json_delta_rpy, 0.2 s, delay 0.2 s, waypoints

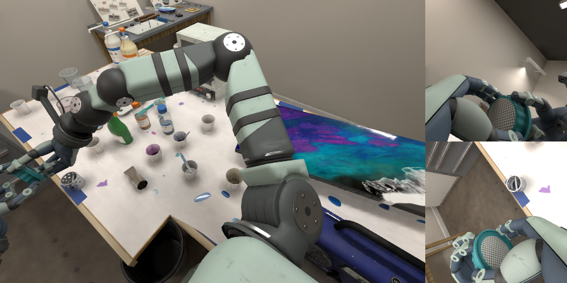R 526 -5 1126, 13 99 -5, 39 -9 -92, 52, tips 13 12 104, 20 79 106, 5 75 106, -9 36 47. L 524 3 1123, 12 -99 7, -92 -13 -37, 49, tips 13 -7 105, 20 -67 105, 5 -69 105, -8 -34 48. Base. Head -53 50. Camera 104 -96 1445, 39 -50 -78, -80 -60 -1

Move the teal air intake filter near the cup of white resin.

{"right": {"position": {"x": 0.0, "y": 0.0, "z": 0.1}, "grip": 0.66, "thumb": {"thumb_x": 0.0, "thumb_y": -1.0, "thumb_z": 0.0}, "index": {"index_x": -0.1, "index_y": 0.8, "index_z": -0.1}, "middle": {"middle_x": 0.0, "middle_y": 1.0, "middle_z": 0.0}, "ring": {"ring_x": 0.0, "ring_y": 0.1, "ring_z": 0.0}}, "left": {"position": {"x": -0.4, "y": -0.2, "z": -0.1}, "rotation": {"roll": 0.0, "pitch": 0.0, "yaw": -0.1}, "grip": 0.42, "thumb": {"thumb_x": 1.7, "thumb_y": -26.8, "thumb_z": -3.9}, "index": {"index_x": -1.2, "index_y": 14.1, "index_z": -2.2}, "middle": {"middle_x": 0.4, "middle_y": 14.2, "middle_z": -3.2}, "ring": {"ring_x": -1.0, "ring_y": -1.4, "ring_z": -0.7}}, "base": {"forward": 0.1, "left": -0.1, "turn_left": 0.0}}
